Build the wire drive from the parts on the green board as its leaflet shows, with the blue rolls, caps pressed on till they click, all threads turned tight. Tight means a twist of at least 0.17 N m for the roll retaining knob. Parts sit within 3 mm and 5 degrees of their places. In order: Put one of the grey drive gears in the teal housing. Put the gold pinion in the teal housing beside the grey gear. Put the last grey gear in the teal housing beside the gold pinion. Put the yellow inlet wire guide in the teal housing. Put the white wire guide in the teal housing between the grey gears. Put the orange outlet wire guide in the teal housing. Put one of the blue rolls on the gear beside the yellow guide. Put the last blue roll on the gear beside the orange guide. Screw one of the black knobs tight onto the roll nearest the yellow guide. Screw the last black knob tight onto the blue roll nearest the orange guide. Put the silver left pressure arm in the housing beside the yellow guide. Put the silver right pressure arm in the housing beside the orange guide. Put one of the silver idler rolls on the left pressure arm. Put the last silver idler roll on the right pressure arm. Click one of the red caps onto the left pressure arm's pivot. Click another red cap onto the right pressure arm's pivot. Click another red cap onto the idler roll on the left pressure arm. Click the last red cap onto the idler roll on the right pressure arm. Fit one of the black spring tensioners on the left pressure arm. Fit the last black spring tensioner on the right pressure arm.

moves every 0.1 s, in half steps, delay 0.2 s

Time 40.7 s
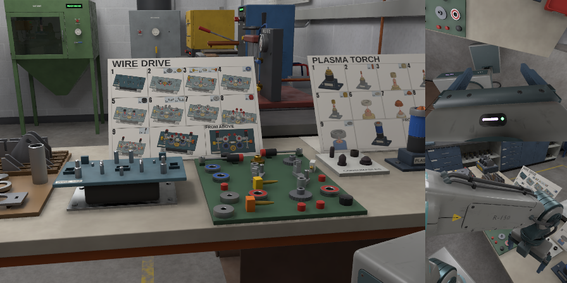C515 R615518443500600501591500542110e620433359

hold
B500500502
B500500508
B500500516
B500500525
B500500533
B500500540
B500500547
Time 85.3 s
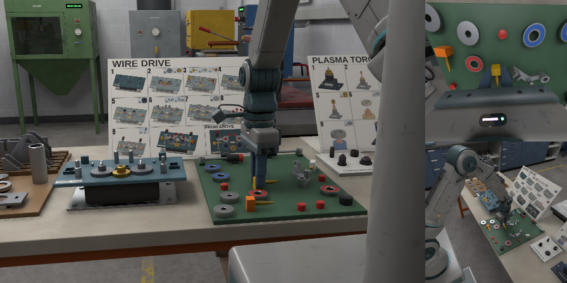C515 R522584468500600500477500597019e535457414

R441454497500502500500
R418446496
R400440494500504500500
R385444492500504500500
R379452492500504500500
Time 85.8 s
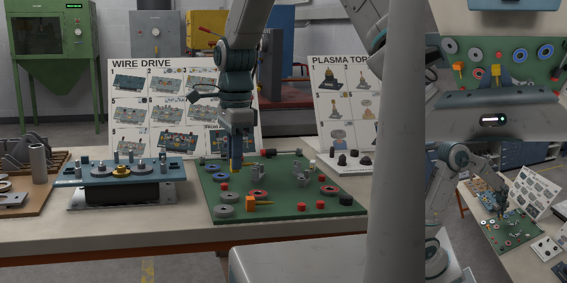C515 R506572467500600500478500597019e531454408

R375460491500504500500e445516481
R372468492e441522486
R369476490502504501500e439532492
R371484491e439542498
R369492490500504500500e435552501
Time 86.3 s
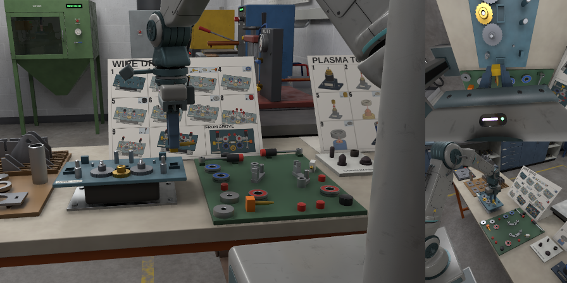C515 R474560465500600500481500598019e518456402

R368498492499504502500e433562506
R372508492501504503500
R383514492
R402518492502502501500
R422520496500502500500
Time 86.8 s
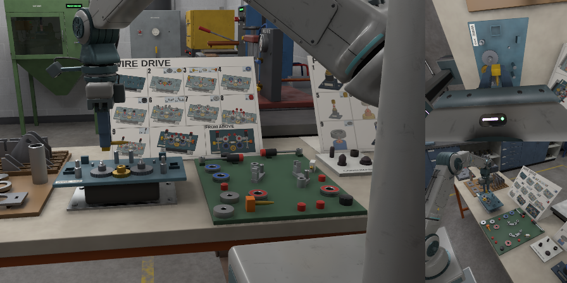C515 R443559463500600500485500599019e500471403

R445520498
R465518497499502502500
R484514498
R496510500
R499506502
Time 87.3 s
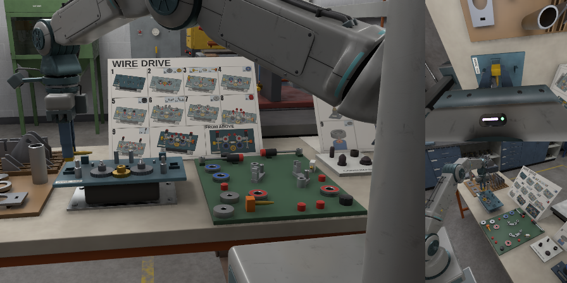C515 R423565461500600500487500599019e490488405

R502504501
hold
hold
R500500500
hold
hold
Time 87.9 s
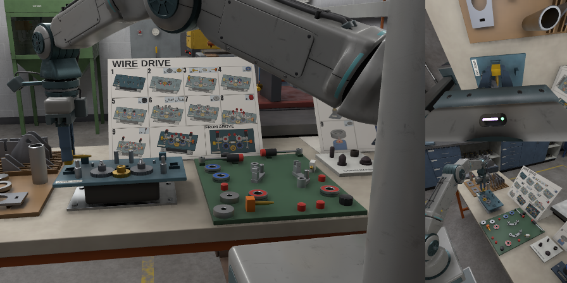C515 R423566461499600500487499599019e490490405

hold
R503508499
R503516499
R501518498
R500514500
R500514500
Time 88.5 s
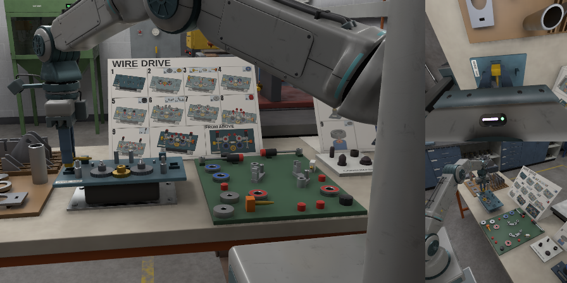C515 R423567461500600500487500599019e489490406

R500512500
R500508500
hold
hold
R500502500500500500510
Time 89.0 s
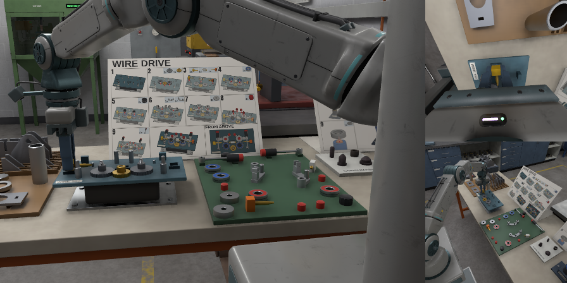C515 R423571461500600500487500599019e489491406

R500502500500500500507
hold
hold
hold
hold
R502490501
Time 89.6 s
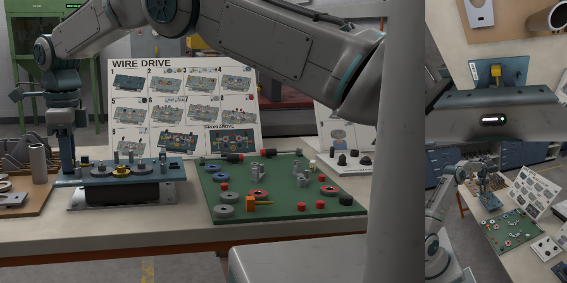C515 R423571461500600500487500599026e489491406

R502482501
R502472501
R502466501500502500500
R509458504500506500500
R522456504500510500500
R539460509500516500500
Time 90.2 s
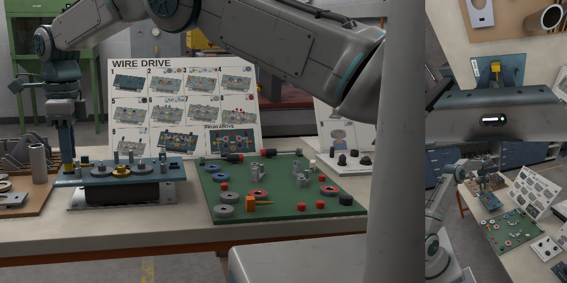C515 R423567461499600500487499599026e490489405

R556468515500524500500
R579478522500534500500
R598486525500542500500
R615494529500550500500e544440491
R621500531500554500500e544448491
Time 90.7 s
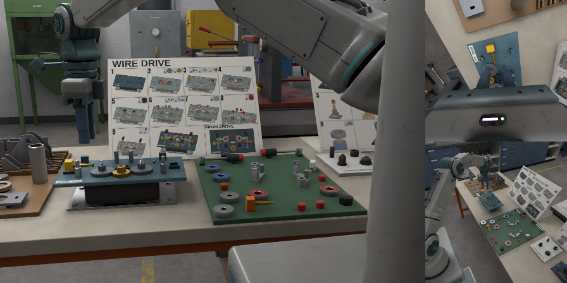C515 R435557464499600501506499600026e497477404

R626502534500556500500e544456498
R626504534498556499500
R624508533498556499500
R625514533500554500500
R626516534501554498500
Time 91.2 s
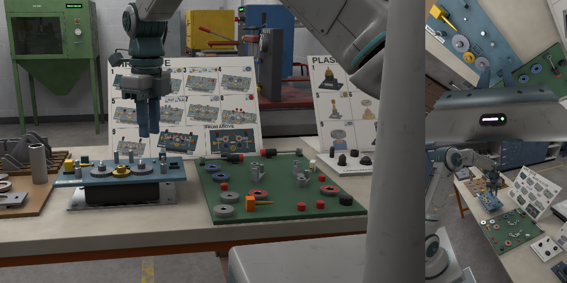C515 R464557472499600501548500588026e509463403

R625516531501556498500
R623520532498556499500
R625522533498554499500e527502523
R626522534500554500500e526506527
R623520532500554500500
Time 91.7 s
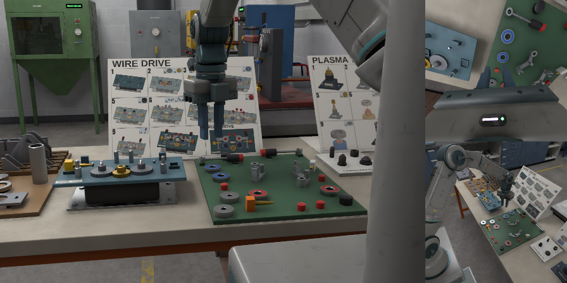C515 R497561480500600501585500553026e519459407

R623520532500556500500
R623522532500554500500
R619526531501552498500
R613530530501550498500
R595530526500542500500
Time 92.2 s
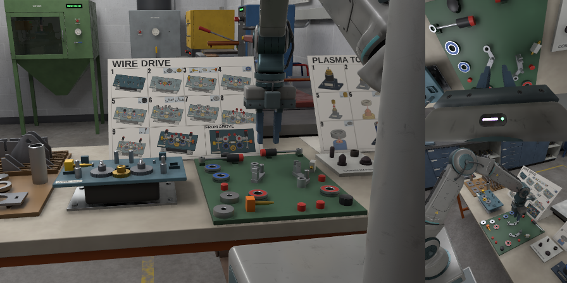C515 R530566489499600500600500505026e528462416

R578526519500534500500e521528534
R554522514500524500500
R533518508500516500500
R518512505
R506506502
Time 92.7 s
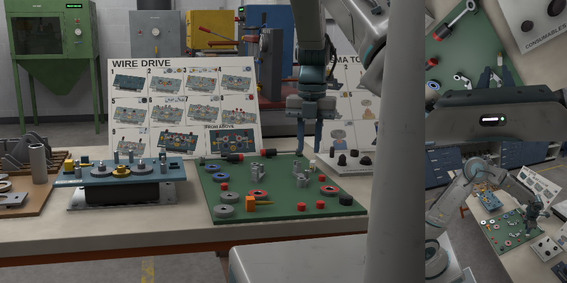C515 R556574496500600500594500466026e535469425

R500504500
hold
hold
R500500500
hold
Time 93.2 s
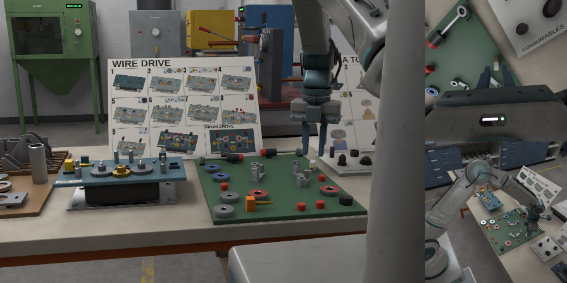C515 R558576497500600500593500463026e536470427

hold
R500508500500502500500
R500518500
R502528501
R502530501
R500524500
R498516499
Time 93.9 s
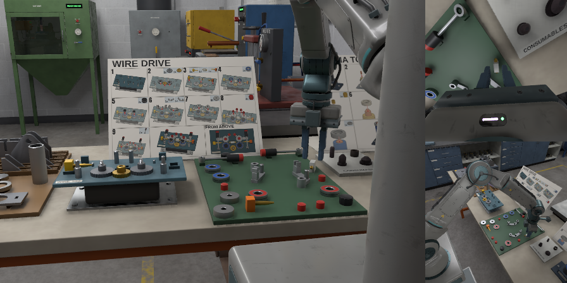C515 R559580497500600500592500462026e536472428

hold
R500504500500500500474
hold
hold
hold
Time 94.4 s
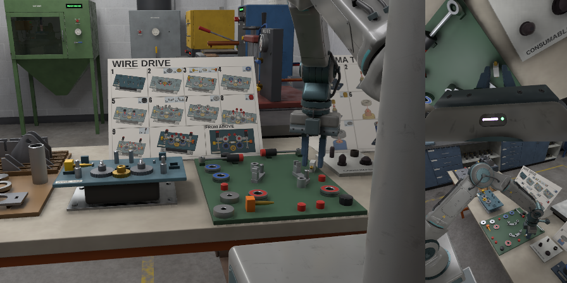C515 R558583497500600500593500462026e536474429

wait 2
R496484499
R489466496500504500500
R471450491500508500500
R454446485500512500500
R431444480500518500500
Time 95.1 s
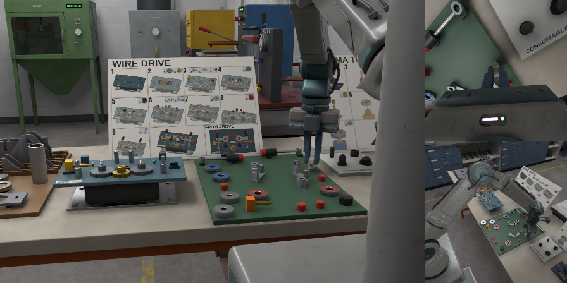C515 R557580497500600500592500461011e535472428

R413444475500524500500
R394456470500530500500e437480446
R381472463498534499500
R373482462498534499500
R373486462500534500500
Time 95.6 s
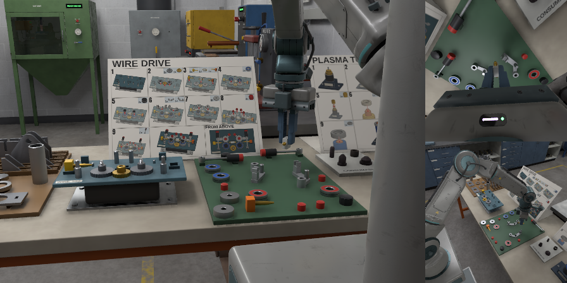C515 R538566491499600501583501445011e524464416

R373490462500536500500
R373492462500536500500
R371492463500536500500e437516452
R373492462500536500500e439520453
R371494461500536500500e444524457
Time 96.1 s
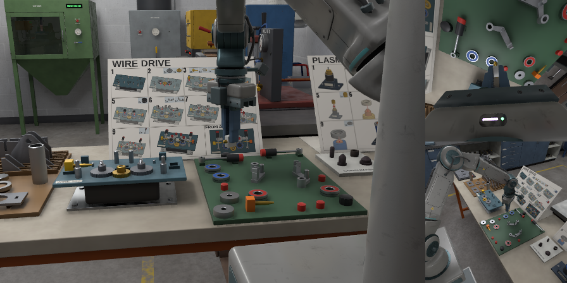C515 R508563482500600500564500423011e508464403

R372498464502536501500e449530461
R376502465502534501500e451534466
R383506466499532502500e453538471
R398510469499528502500
R418512475500524500500
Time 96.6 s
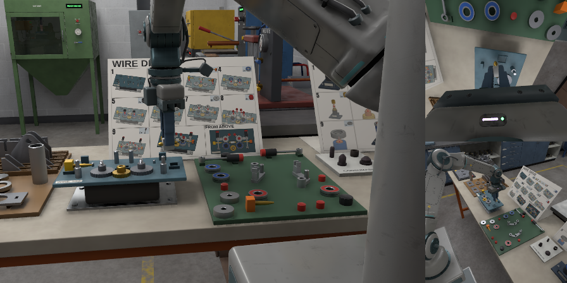C515 R471562471500600501533501405011e493471392

R441512481500518500500
R461510489501512503500
R481510495
R494508498
R500508500
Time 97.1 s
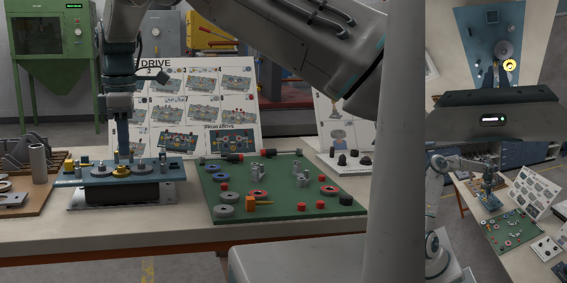C515 R451565465500600500514500401011e485479388

R502506501
hold
hold
hold
hold
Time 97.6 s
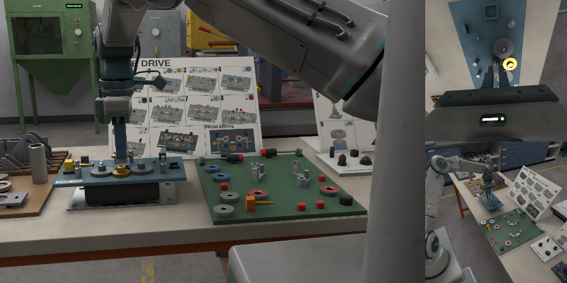C515 R450566465499600501513501401011e485480388

hold
R502506501
R502510501
R503514499
R501514498
R500514500
R500512500
R500510500
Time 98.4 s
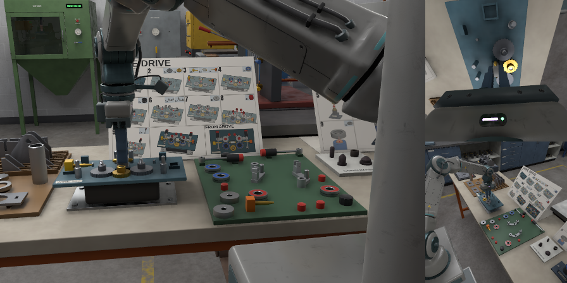C515 R450569464499600501513501401011e484481388

hold
hold
R500502500498500499510
R500502500500500500507
hold
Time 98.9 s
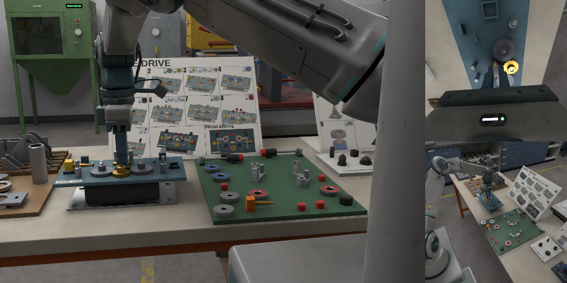C515 R450571464499600501513501401014e484482388

hold
R502498501
hold
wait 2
R500492500
R500484500
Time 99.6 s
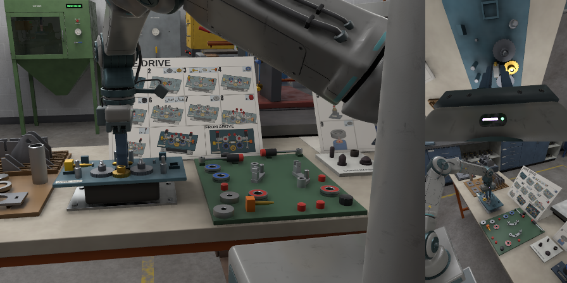C515 R450571465499600501513501401018e484482389

R500474500
R503468499
R515464495
R530464488498502499516
R550470481
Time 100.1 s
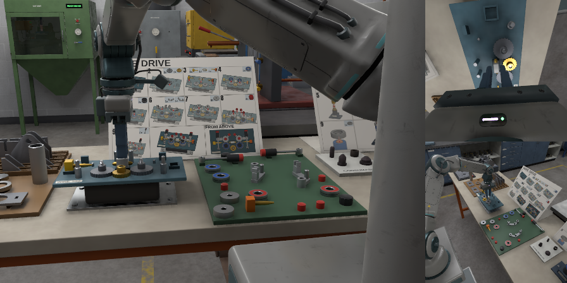C515 R451565464499600501513501401018e485479388

R567478476501502498500
R587488469501502498500e526450465
R602498462498502499500e533448465
R611506461498504499500
R614512460
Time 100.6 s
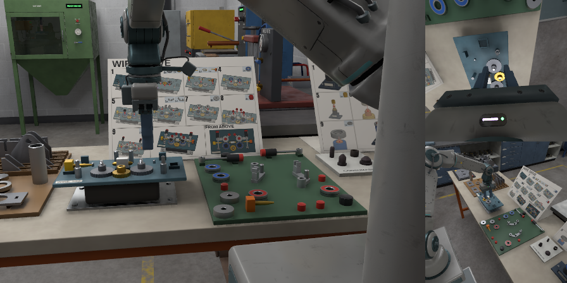C515 R468559458500600501511501401034e491468381

R612520459501504498500
R609526461
R602536462498504499500
R596542466
R582542471e516492515
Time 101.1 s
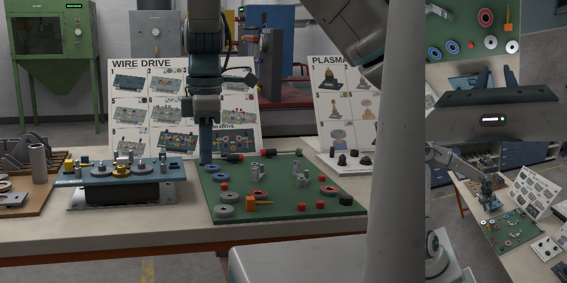C515 R497564448500600501508501400034e502455376

R564538478501502498500e509498516
R545532483e506502517
R528524489e505502515
R515514495e500504511
R505508498e498504506
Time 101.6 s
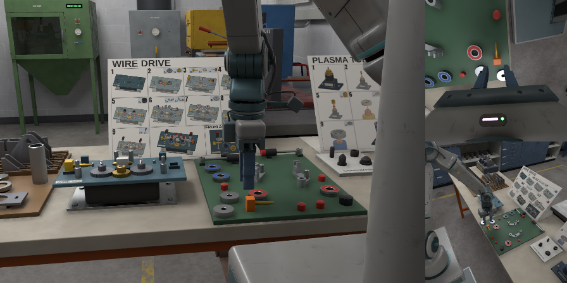C515 R514574442500600500506500400034e507452381

R500504500
R499502502
hold
hold
hold
R500508500
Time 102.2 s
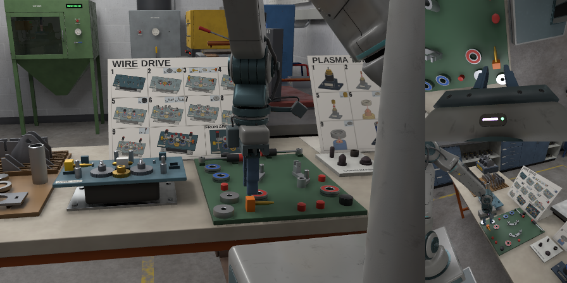C515 R516576441501600500506500400034e507453382

R500518500
R500528500
R499530497
R501524498
R500516500
R500508500
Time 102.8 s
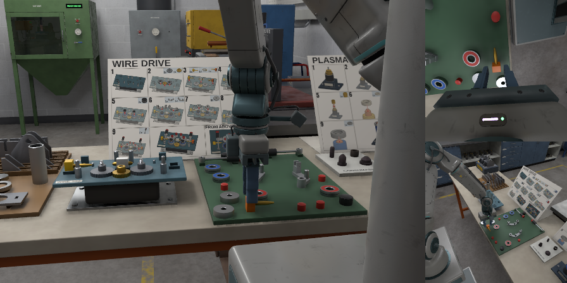C515 R515581441501600500506500400034e505455385

R500504500499500502476
hold
R502500501500500500500
hold
hold
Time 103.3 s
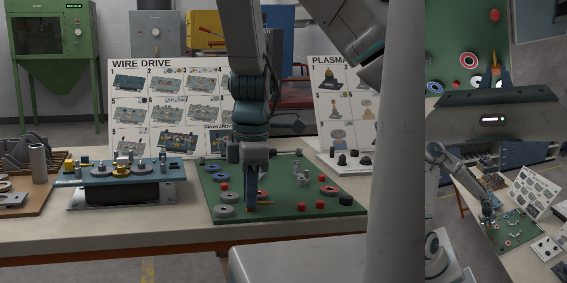C515 R515584441500600500506500400019e505456387

hold
R497490503500490500500
R492478505500480500500
R486470509500466500500
R480468514500454500500
